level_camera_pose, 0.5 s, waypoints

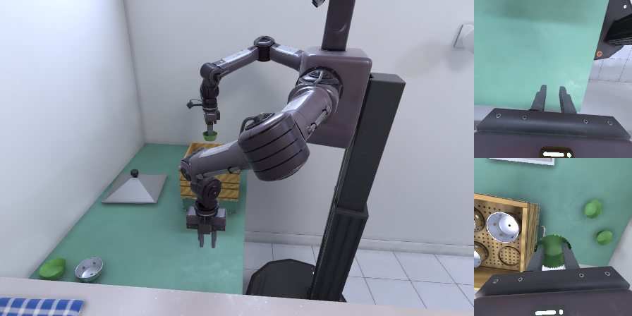R -111 490 1133, -1 100 1, -20 -1 98, 34. L -70 611 582, 0 100 0, 100 0 -6, 25. Base. Camera 715, 2 47 88, 100 -3 0
R472622533499600501480499598034 L483653396500600500600500494025 B500500500

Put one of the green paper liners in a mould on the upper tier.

R468618508500600501480499598036 L483653395500600500600500494025
